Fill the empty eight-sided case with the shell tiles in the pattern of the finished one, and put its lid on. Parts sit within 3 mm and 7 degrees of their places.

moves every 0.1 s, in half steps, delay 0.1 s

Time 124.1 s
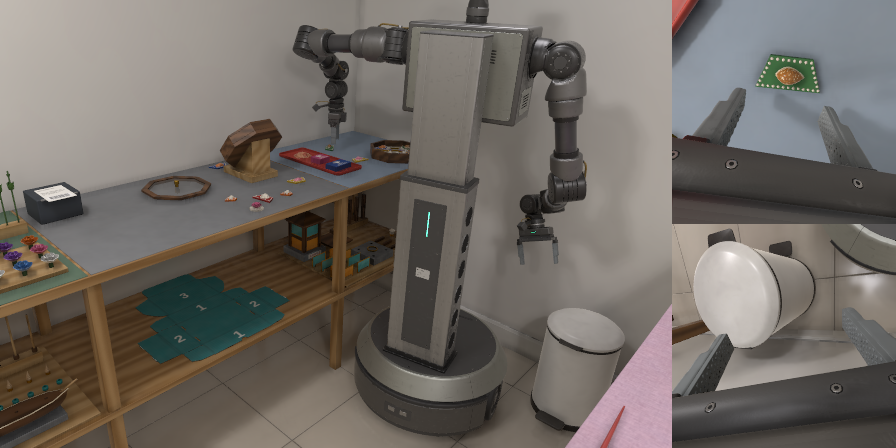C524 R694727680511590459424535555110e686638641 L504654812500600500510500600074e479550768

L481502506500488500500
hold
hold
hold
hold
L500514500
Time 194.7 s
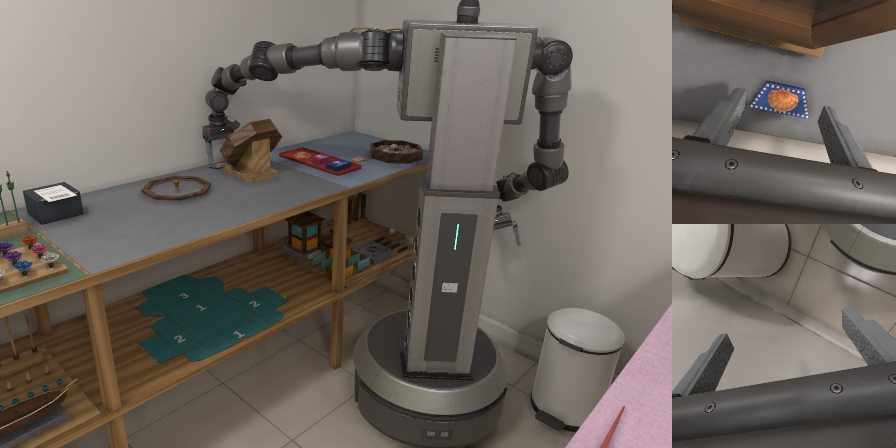C524 R670727709530590470407535511110e682638670 L399655737500600500430500429074e447560705

L492512507
L494530506e518532524
L498542504500500500495
L499532498
L500514500501500502495
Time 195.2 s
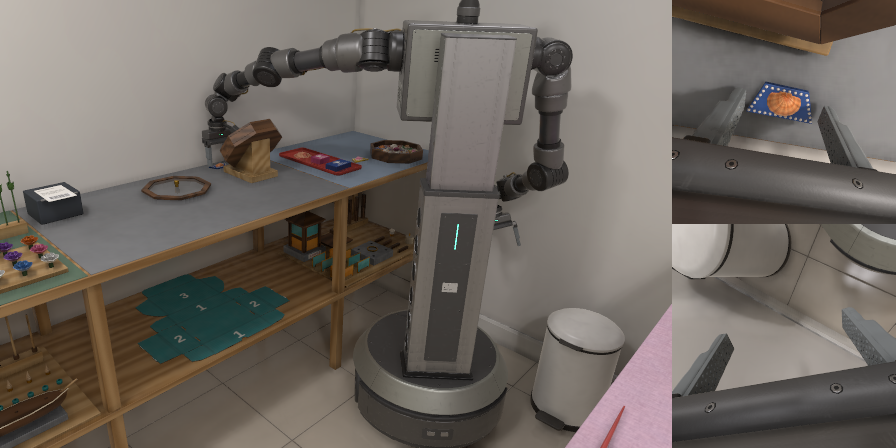C524 R670727709530590470407535511110e682638670 L398661738500600500430500429074e451568710

L500504500501500502495
hold
hold
L500500500500500500495
L500500500500500500495
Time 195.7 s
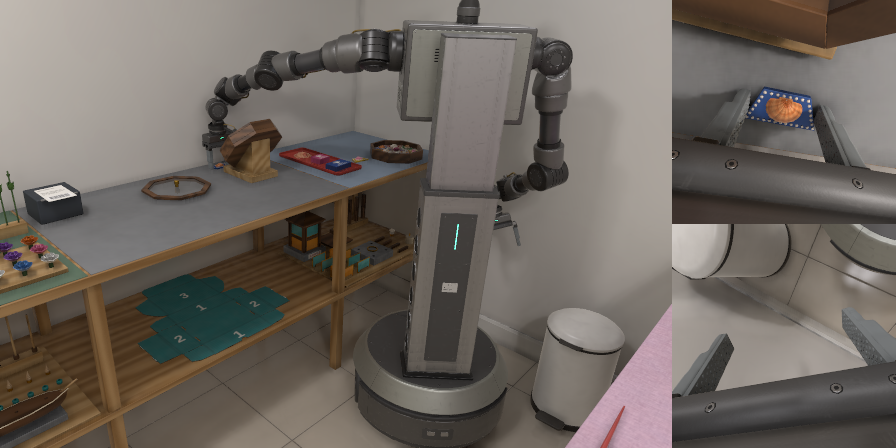C524 R670727709530590470407535511110e682638670 L398662738500600500430500429066e451568710

hold
L500500500500500500495
L500500500500500500504
hold
L503494501
L507466505
L519440512500506500500
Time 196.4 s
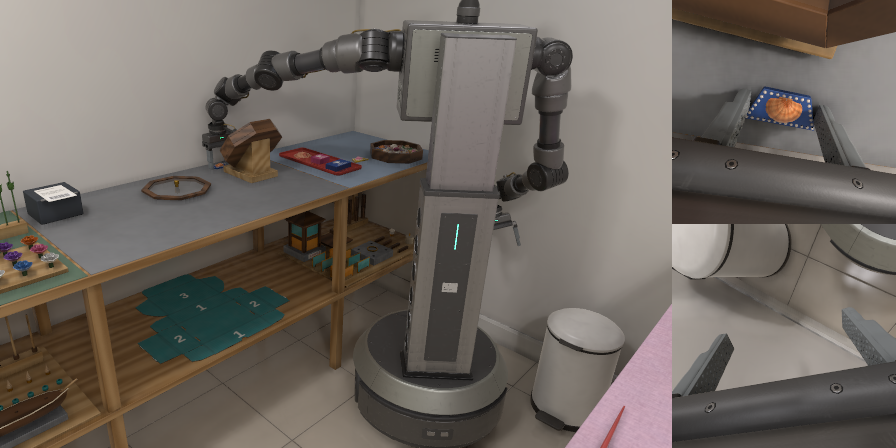C524 R670727709530590470407535511110e682638670 L398660739499600500430500429065e450565709

L554436534499524498500
L587450556499542498500
L608472570500554500500
L616490575500560500500
L619500575499562498500e516486532
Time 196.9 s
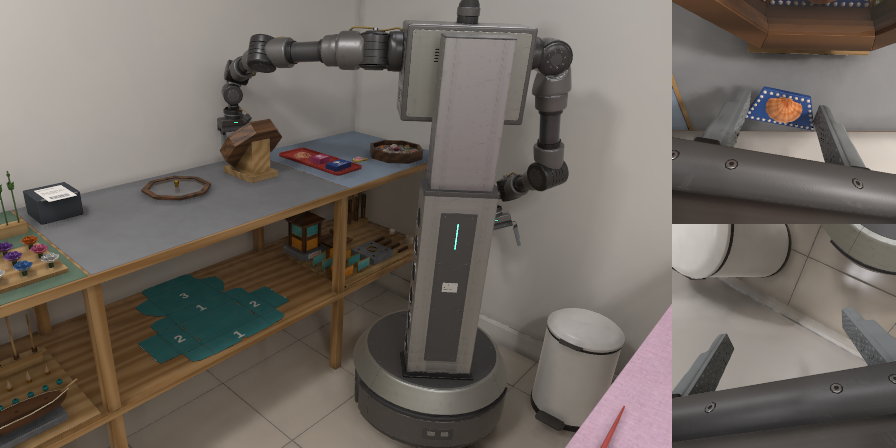C524 R670727709530590470407535511110e682638670 L420649753499600500408499460065e446553704

L619502573499560498500
L620500570500560500500
L622500569500560500500
L622498569501560497500
L623500566499560498500e546494568
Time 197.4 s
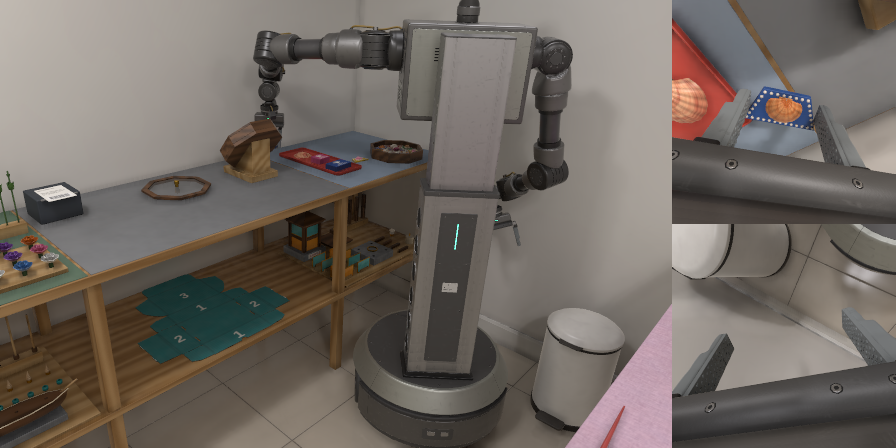C524 R670727709530590470407535511110e682637671 L449649770499600500400499510065e453552718

L623500563500560500500e551492574
L624498561500560500500
L627498557500560500500
L627500554502560499500
L628500552502558499500
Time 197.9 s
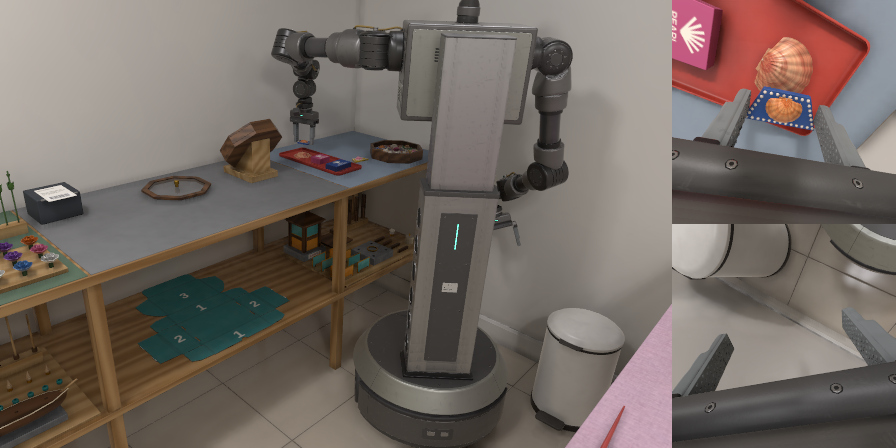C524 R670727709530590470407535511110e682638670 L482649787500600500421500562065e469551737

L628500547500560500500e583496566
L629500542500560500500e590492566
L635498539500560500500
L636500529500560500500
L635500523500560500500
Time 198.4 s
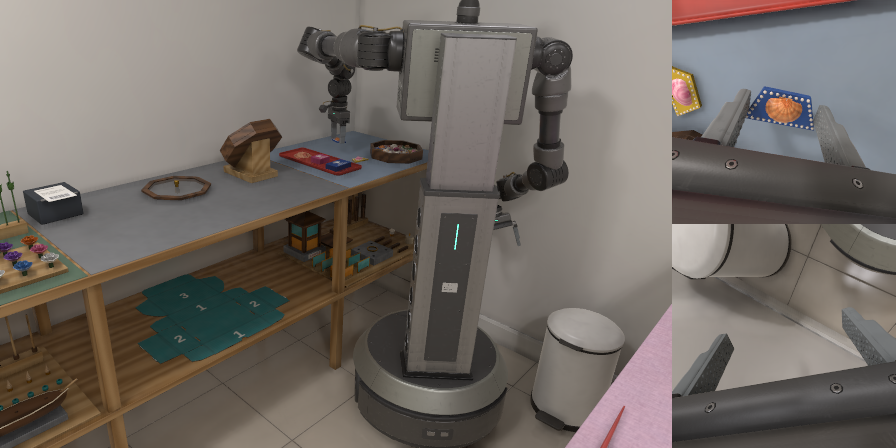C524 R670727709530590470407535511110e682638670 L517649798500600500466500594065e493550753

L635500511500558500500
L637500503500558500500
L636500489502560499500e593490523
L635500474501560497500
L629500457500560500500
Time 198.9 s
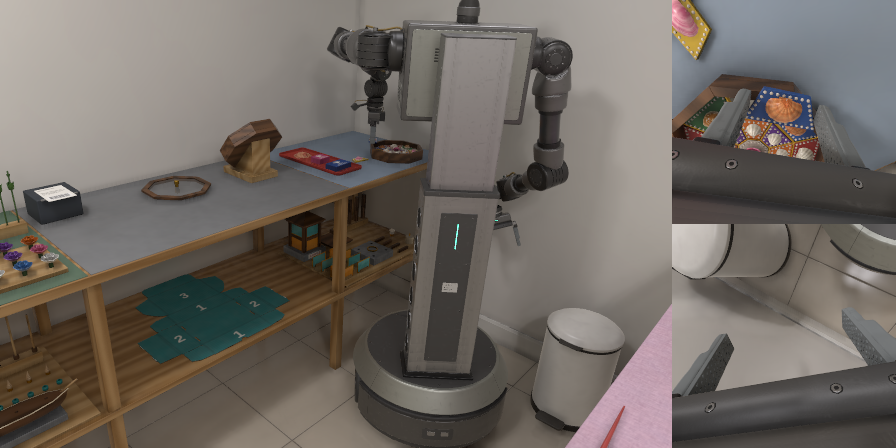C524 R670727709530590470407535511110e682638670 L553650799500600500521500598065e519549761

L622502443500560500500
L601506436500554500500
L580506434499544498500
L553504447499532498500
L531502462500522500500e523492501
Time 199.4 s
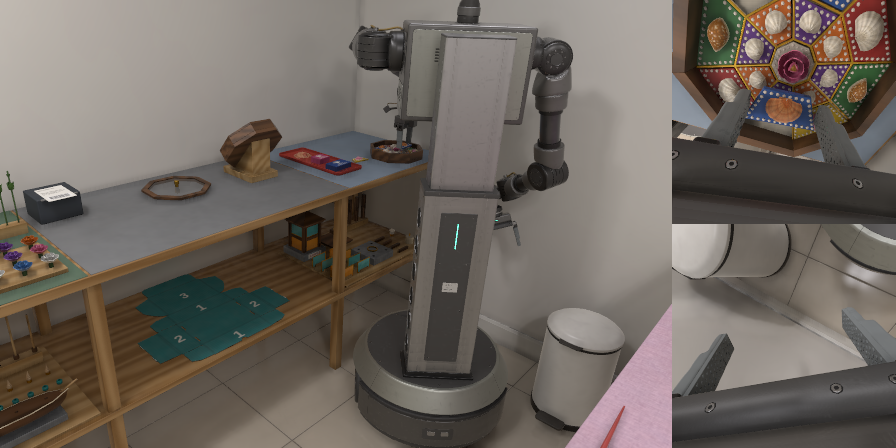C524 R670727709530590470407535511110e682638670 L581651784500600500564500577065e534549762

L514500480
hold
L500500500499500498500
hold
hold
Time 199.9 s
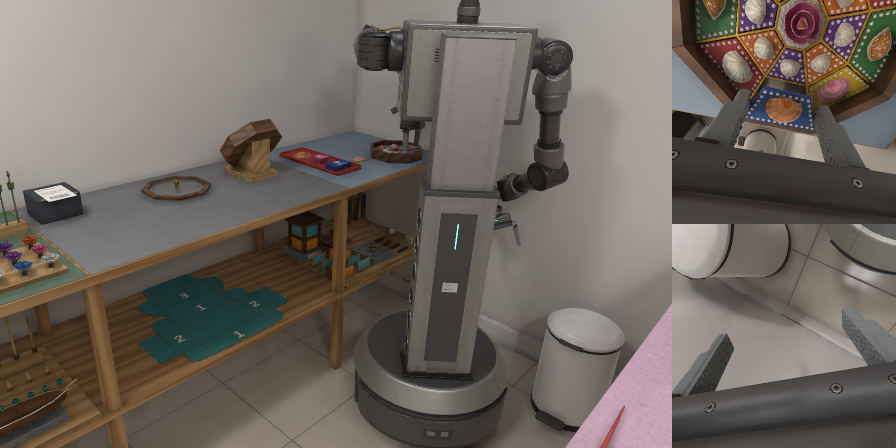C524 R670727709530590470407535511110e682638670 L584651780500600500569500572065e535548762

L499514498501500502500
L501526497502502503500
L501530497
L502522499502500499500
L502514499
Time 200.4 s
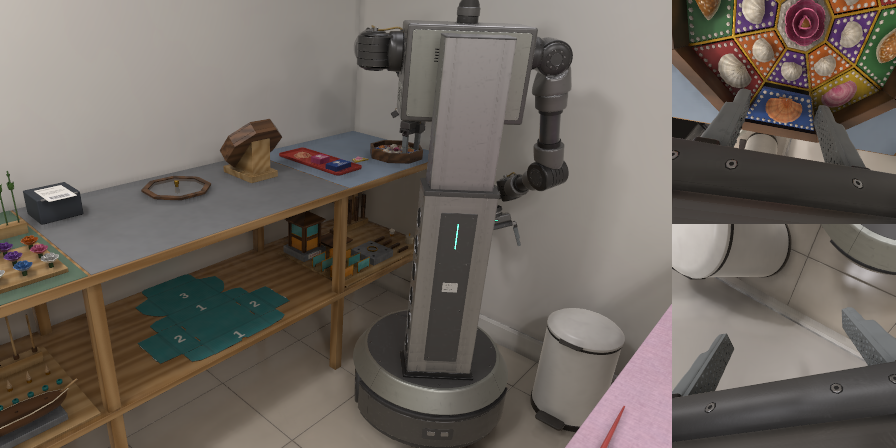C524 R670727709530590470407535511110e682638670 L584656780499600501570500572065e537552762

hold
hold
L500500500500500500510
L500500500500500500505
hold
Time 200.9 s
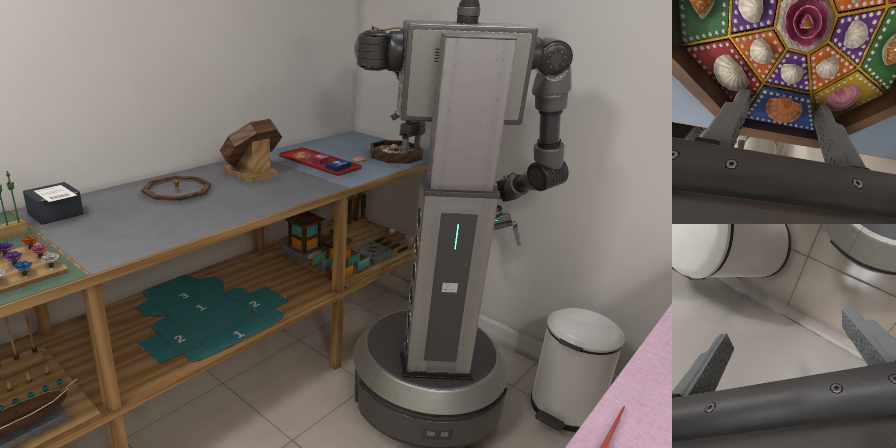C524 R670727709530590470407535511110e682638670 L584657780499600501570499572070e537552762

hold
hold
hold
L500474500
L497450499500500500504
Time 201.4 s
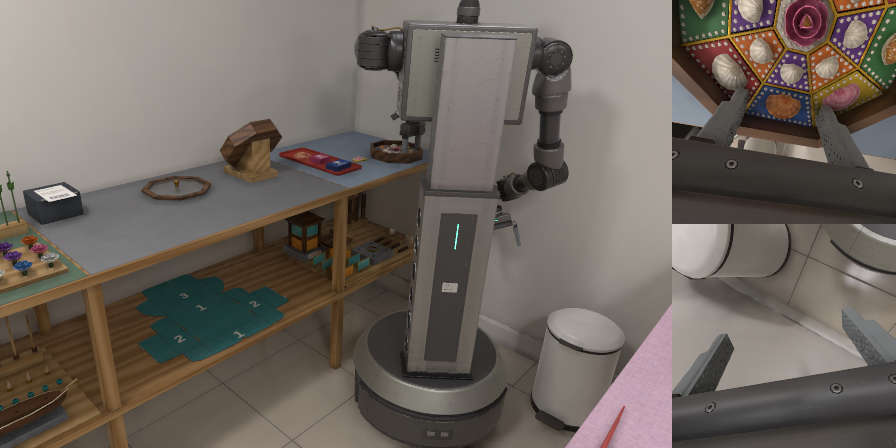C524 R670727709530590470407535511110e682638670 L584655780499600501570500572070e537551762

L480458497
L459482493500502500500
L432496493500506500500
L410498491500508500500e418484498
L392500488498508501500e407482490
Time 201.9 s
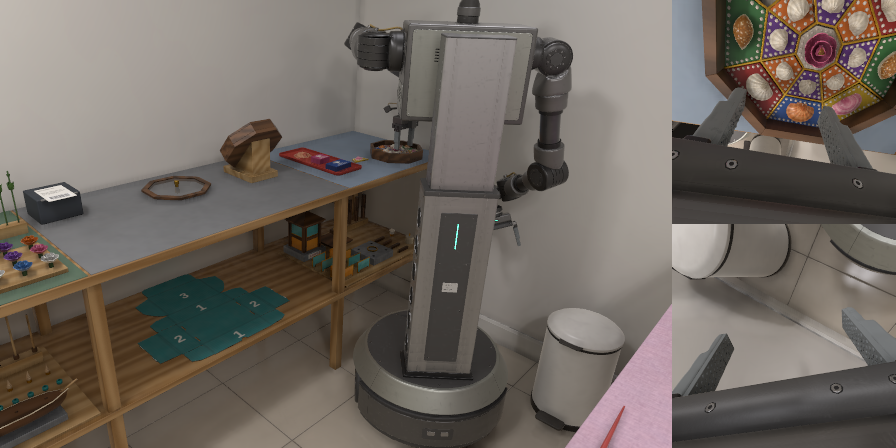C524 R670727709530590470407535511110e682638670 L568649778499600502573499569074e523545761

L387502483497508499500e402486482
L384508485497508499500
L389512487499508498500e393516469
L398510486498508501500e404520465
L412506488498508501500e427504468
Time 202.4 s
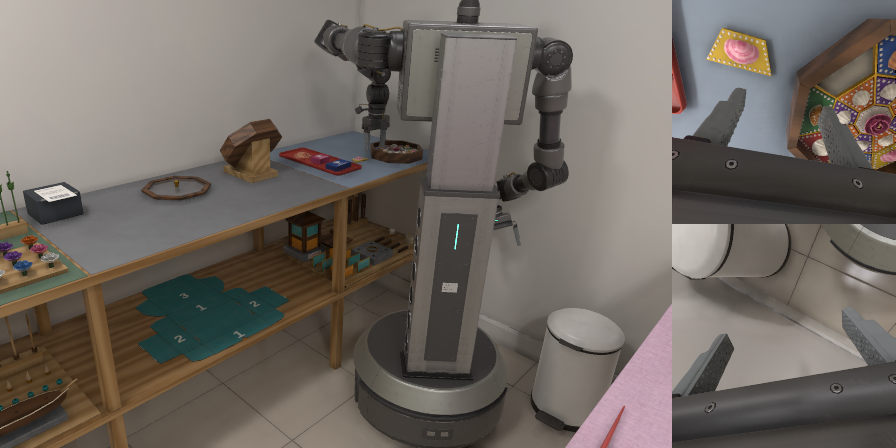C524 R670727709530590470407535511110e682638670 L539651774500600500578500563074e496546754

L438506492
L461510497500502500500
L483508498
hold
hold
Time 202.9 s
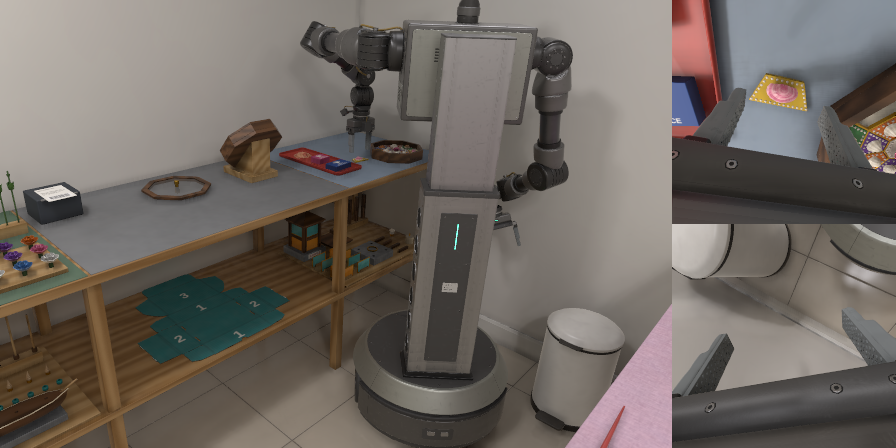C524 R670727709530590470407535511110e682638670 L531653773500600500579500561074e488546751

L499520498
L498538497e499536498
L499542498e498544497
L500534500500500500495e501536497
L500522500
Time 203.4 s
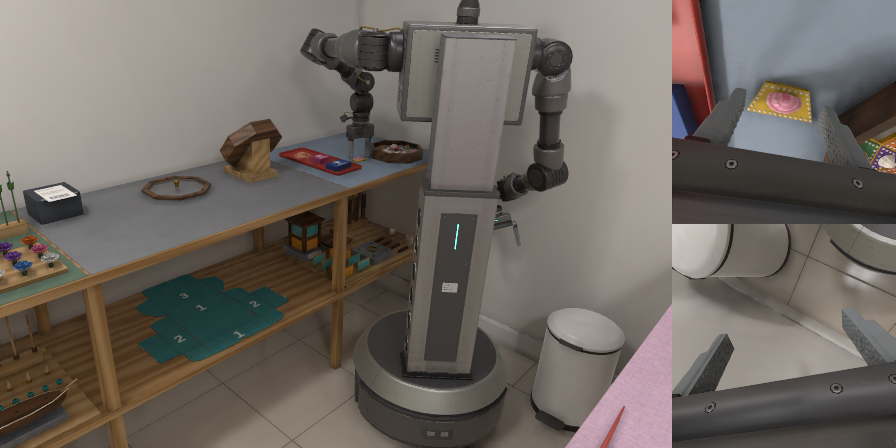C524 R670727709530590470407535511110e681638670 L531661773500600500579500561069e488554750

L500512500500500500495
L500504500
L500502500500500500495
hold
L500502500500500500495
L500502500500500500504
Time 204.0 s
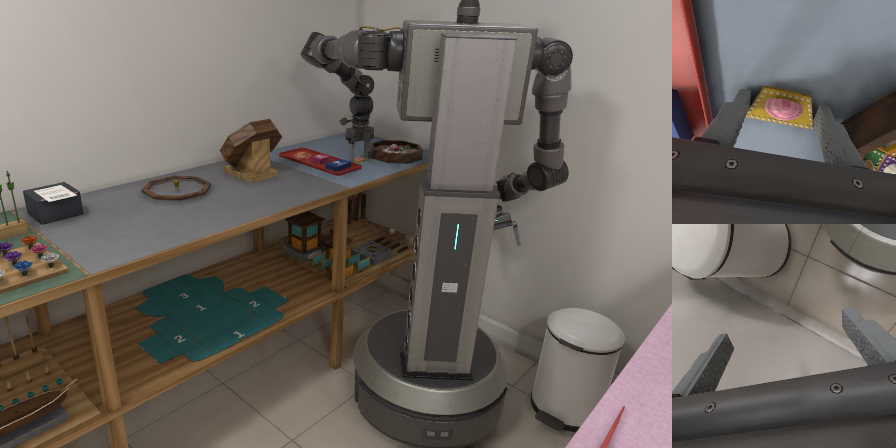C524 R670727709530590470407535511110e682638670 L531662773500600499579500561065e489555750

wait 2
L500470500
L501440502
L507440505500506500500
L514462508500514500500
L518478515500534500500
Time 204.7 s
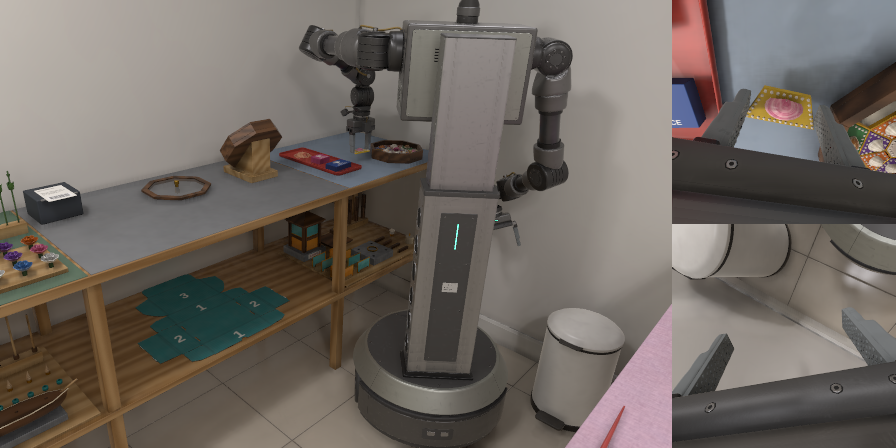C524 R670727709530590470407535511110e682638670 L533651774500600500582500557065e488548750

L520488519500552500500
L521492520500564500500
L523494521501572502500e536480519
L525496520500574500500e538480518
L525498520500574500500
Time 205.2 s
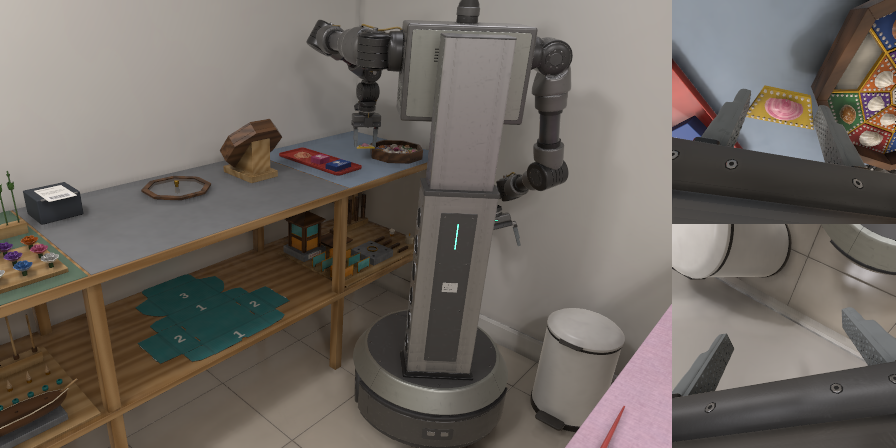C524 R670727709530590470407535511110e682637671 L539649780500600500600500496065e496543755

L523502521502574499500
L523502524502574499500
L523502521500572500500e527506510
L525502520500574500500
L523504521500574500500
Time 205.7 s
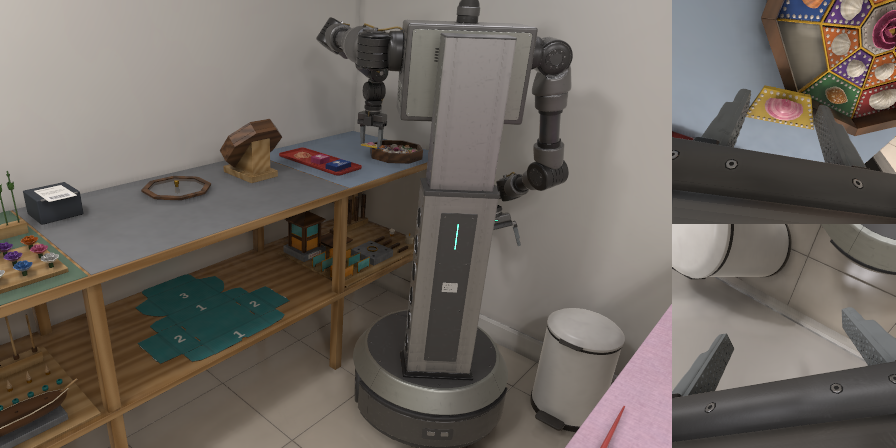C524 R670727709530590470407535511110e682638670 L545650785500600500579500438065e504543757

L524502523500574500500e531504510
L523502521500574500500e528506509
L523504519500572500500e530504508
L520502519502566499500e525504504
Re500504496 L519500517500556500500e521506504
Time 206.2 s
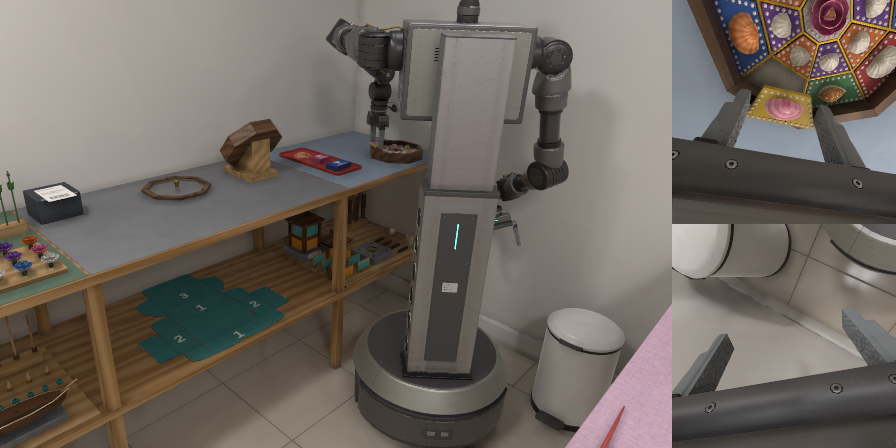C524 R670727709530590470407535512110e682637671 L551650791500600500519500402065e512544760

L514500513500542500500
L507502505500528500500
L505496504
L503500501500504500500
L500500500
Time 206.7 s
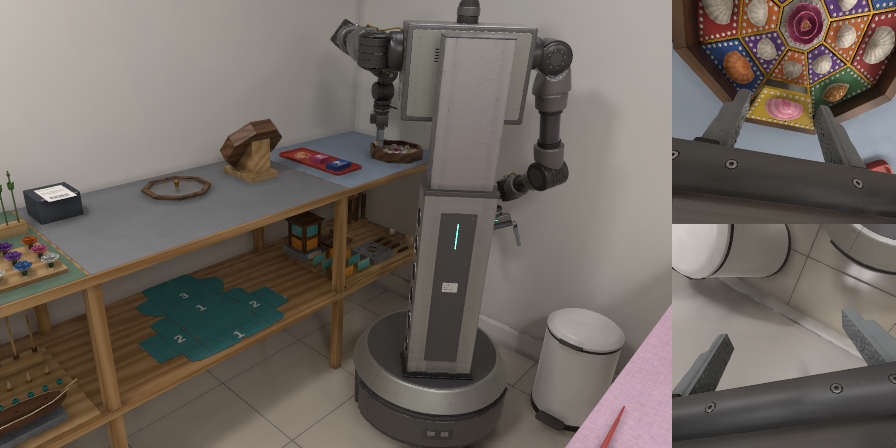C524 R670727709530590470407535511110e682638670 L553651793500600500502500400065e515544760

hold
L500502500
L499512498
L496524498500502500500
L496528500
L496524500
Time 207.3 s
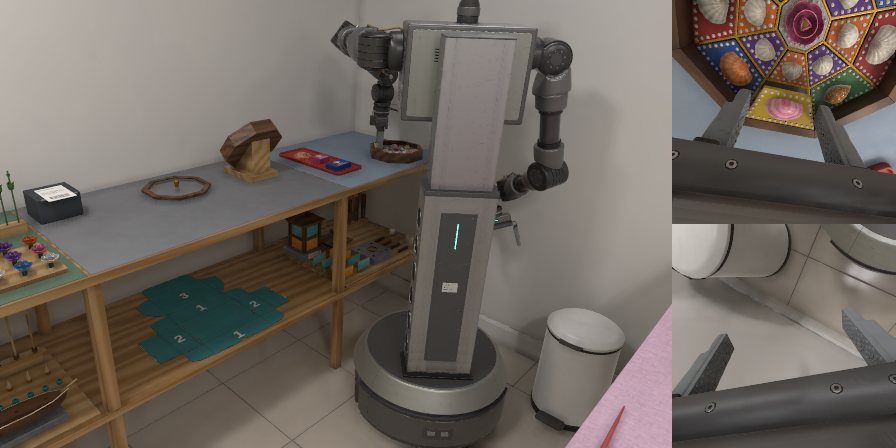C524 R670727709530590470407535511110e682638670 L553654792500600500501500400065e516547760

L497516499
L500506500
L502502499
hold
hold
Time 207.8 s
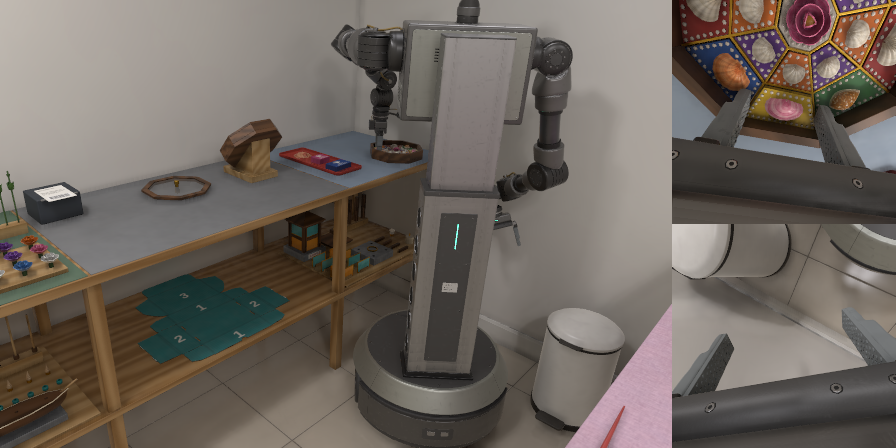C524 R670727709530590470407535511110e682638670 L552657792500600500501500400065e516549760

hold
L500500500500500500510
L500500500500500500505
hold
hold
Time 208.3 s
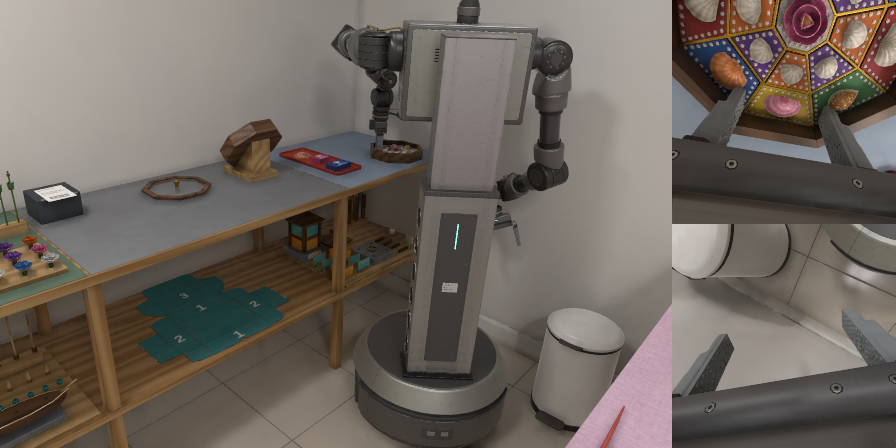C524 R670727709530590470407535511110e682638670 L552657792500600500501500400070e516549760

hold
hold
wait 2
L500472500
L498448497500500500495
L489456481500498500500
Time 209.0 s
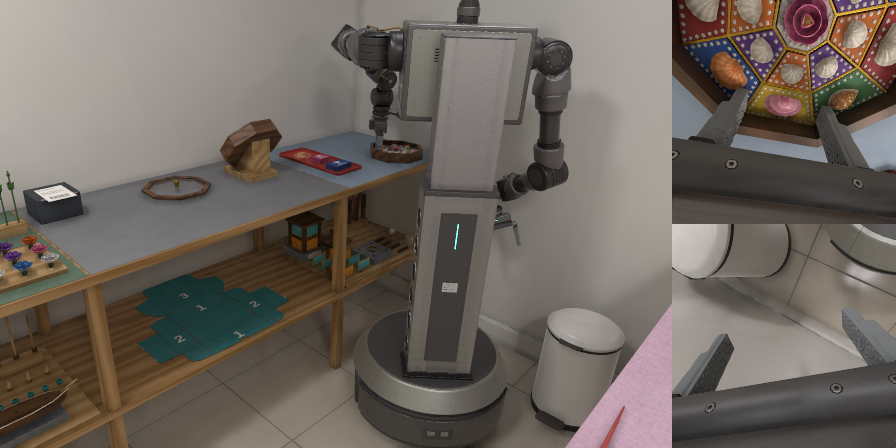C524 R670727709530590470407535511110e682638670 L552652792500600500501500400066e514545760

L476482458500494500495
L460496433499488498500
L448500412499484498495e414502473
L439500397500482500500e406512464
L435500390500482500495e405514457
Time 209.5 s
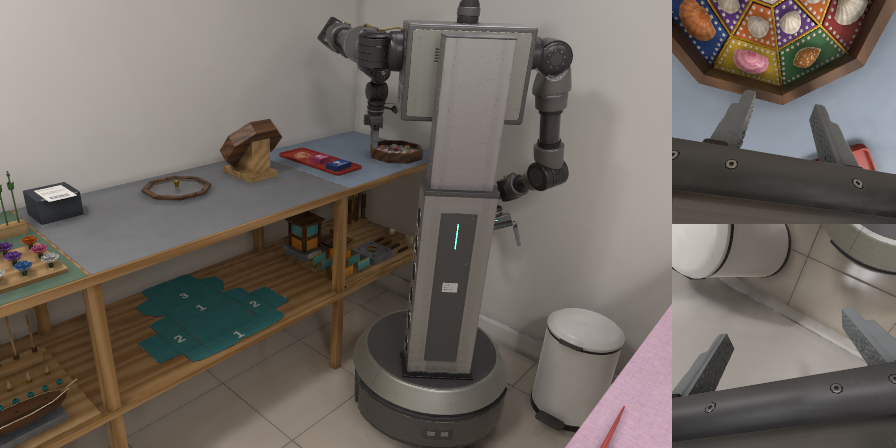C524 R670727709530590470407535511110e682638670 L541649773500600501512501401056e495543754

L434500388498482501500
L432500389498480501495
L430502388498480501500e409520441
L427500387499480498495e407524426
L424500391500480500500e409522421
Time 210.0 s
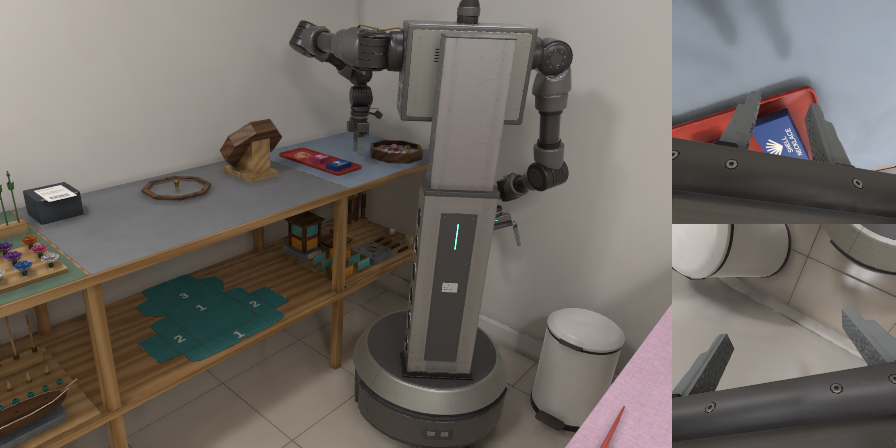C524 R670727709530590470407535511110e682637670 L525649746500600501528500404041e471547739

L424500391498480501495e411528408
L423500392498480501500e411526392
L421500393498482501496e415516378
L418502395500482500500e416502357
L418500399500480500500e426502333
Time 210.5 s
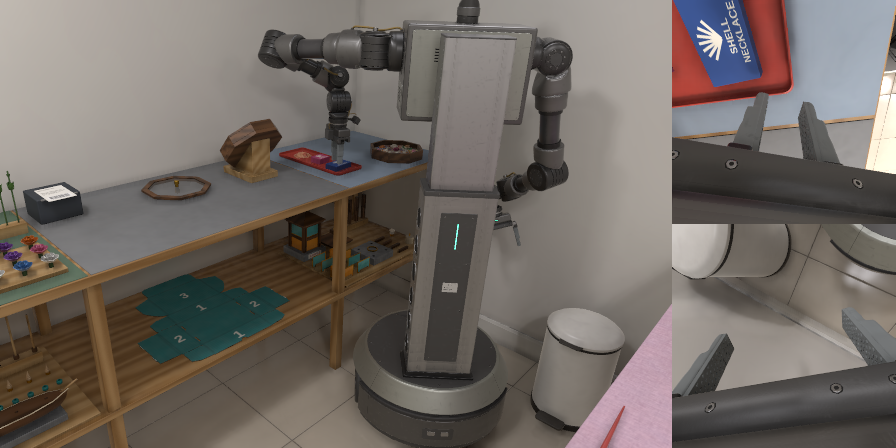C524 R670727709530590470407535511110e682638670 L504649717500600500545500411032e447552708

L416500400498480501500
L412500401498480501500
L409500404500480500500
L406500406500480500500
L403500410500480500500
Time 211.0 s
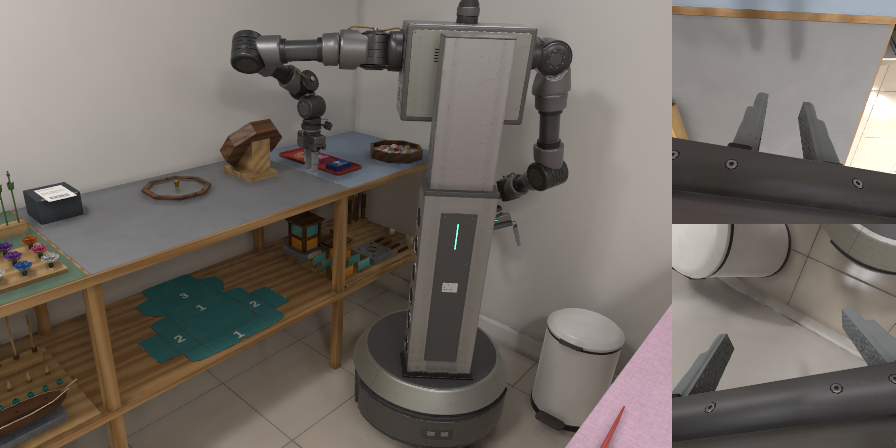C524 R670727709530590470407535511110e682638670 L478649689501600500562500422032e439546654

L401498414500482500500e540470335
L395498420501488502500e547476363
L391500426501494502500e545480396
L388500432e535482432
L382500438e525486456
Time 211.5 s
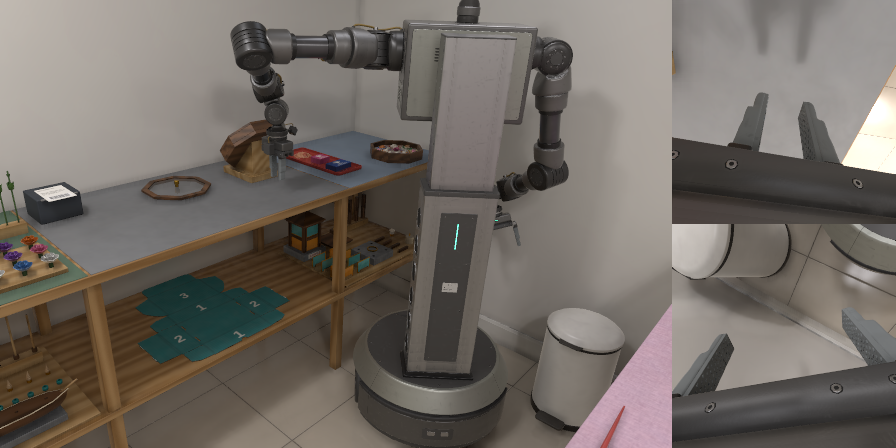C524 R670727709530590470407535511110e682637671 L450649668500600500570500428032e450539621

L379500449498500501500e511492482
L374500461e497500506
L371500474
L370500489e468490564
L369500503e457480598
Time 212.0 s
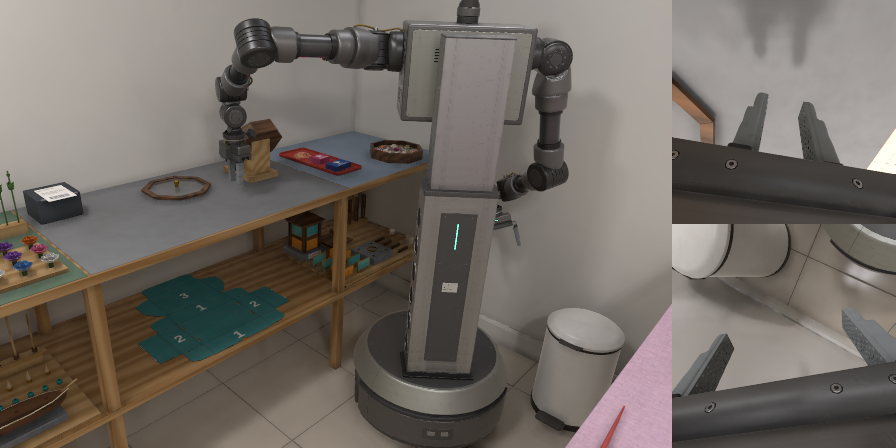C524 R670727709530590470407535511110e682638670 L416649658501600500570500428032e448537626

L370500518e454486622
L374506537e459506638
L380512547e467536641
L396514552e479560625
L416512550501498502500e490564600
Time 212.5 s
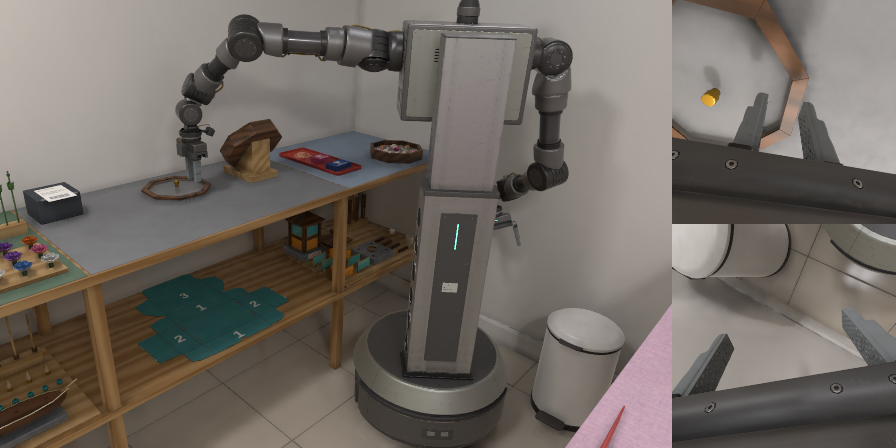C524 R670727709530590470407535511110e681638670 L386650665501600500569500428032e438543659

L439510542
L464508530
L485504518
L498502504500500500500
hold
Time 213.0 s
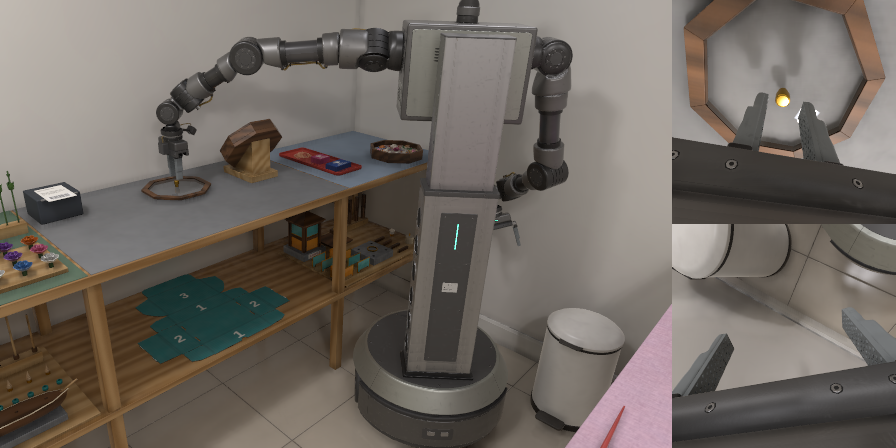C524 R670727709530590470407535511110e682637670 L375651673500600500570500428032e438552670

hold
L498510501
Re499502498 L497516502499502503500
L498520501e504532507
L503520498e504534500
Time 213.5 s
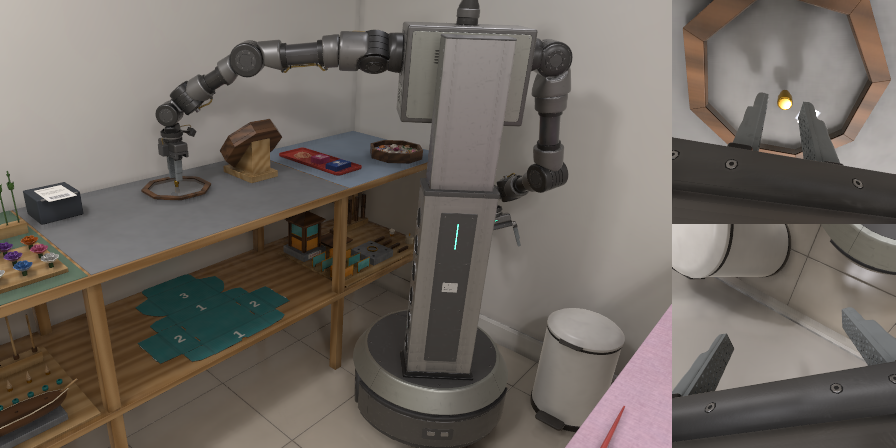C524 R670727709530590470407535512110e681638670 L374654674499600500569500428032e439556672

L506526499
L503520498502500499494
L502512499
L501506497
L499502498500500500494
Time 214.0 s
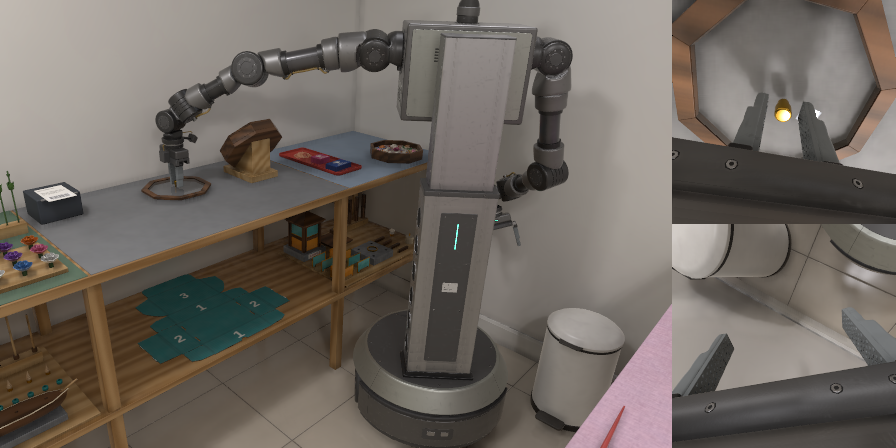C524 R670727709530590470407535511110e682638670 L375659673500600500569500428026e440563670

L500500500
L500500500500500500494
hold
L500500500500500500494
hold
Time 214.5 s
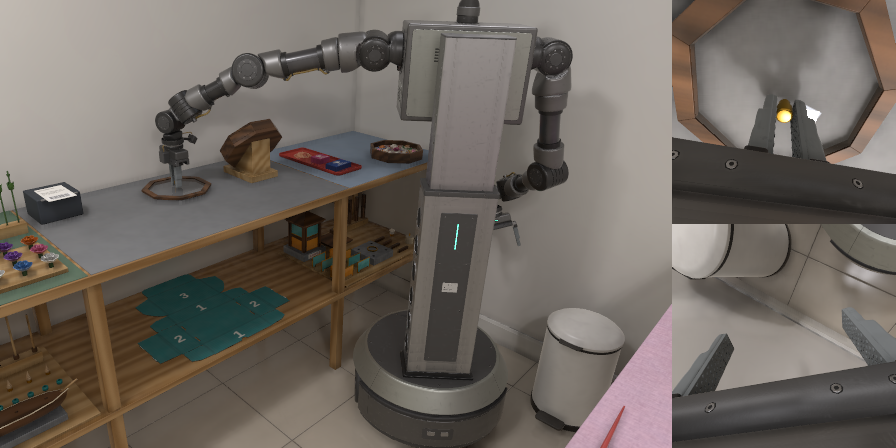C524 R670727709530590470407535511110e682638670 L374659673500600500569500428015e440563670

hold
L504490495
L508482486e492454502
L515480473e491440496
L527486462
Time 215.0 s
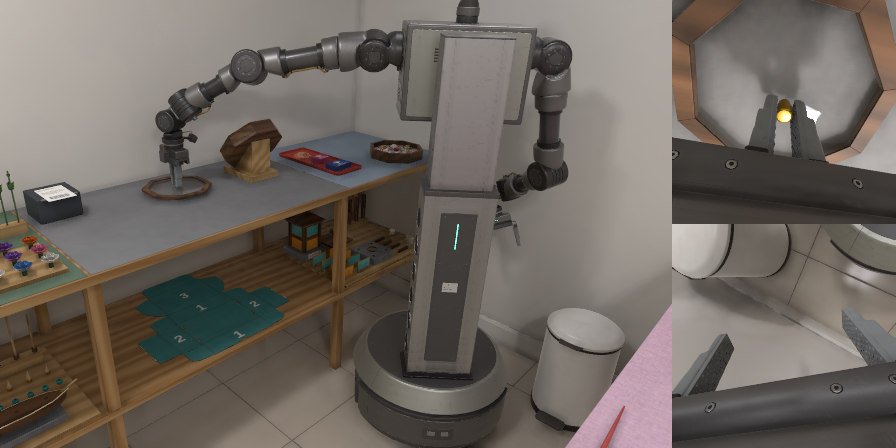C524 R670727709530590470407535511110e682638670 L376657672500600500569500428015e439556670

L550484451
L576480443
L601478447e504398470
L620478457
L630478470
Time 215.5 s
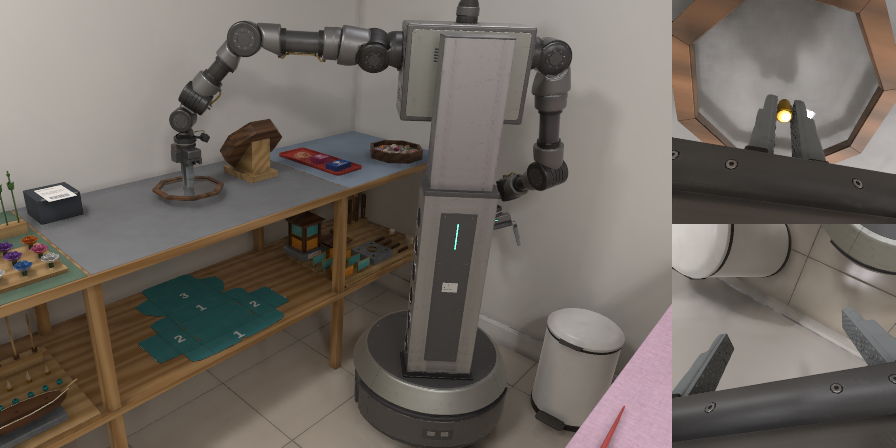C524 R670727708530590470407535511110e682637670 L397652658499600500569501428015e439531663

L635478479
L634480493
L635482506501498497500e515448487
L633482524e514462488
L631482536
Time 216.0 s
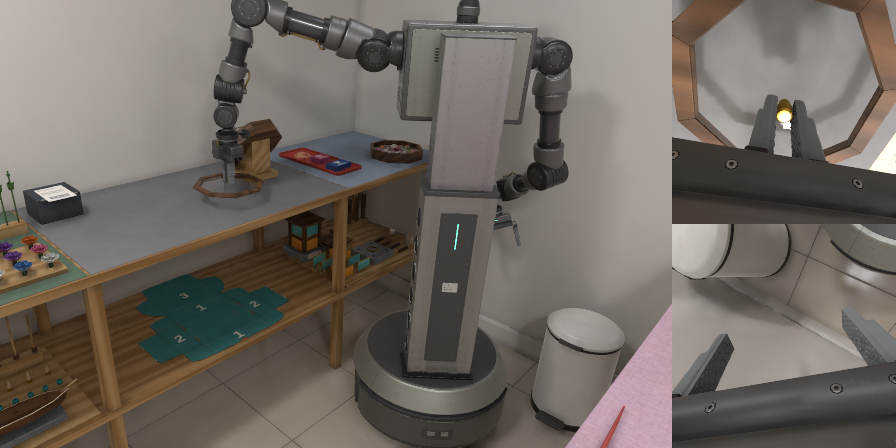C524 R670727709530590470407535511110e682638670 L429648656499600500570501428015e443515659

L623486555
L612492572499498498500
L603496584
L597498590
L594498594
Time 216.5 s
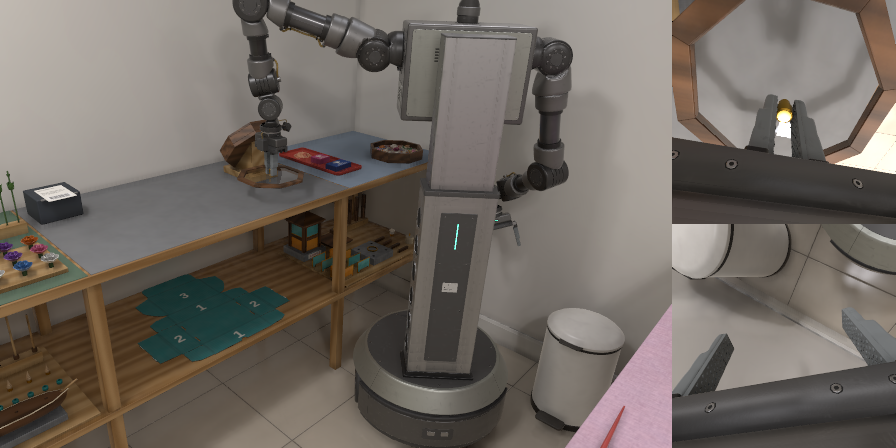C524 R670727709530590470407535511110e682638670 L462645676499600500570500429015e442516664

L594498594
L566498568
L528500530
hold
hold
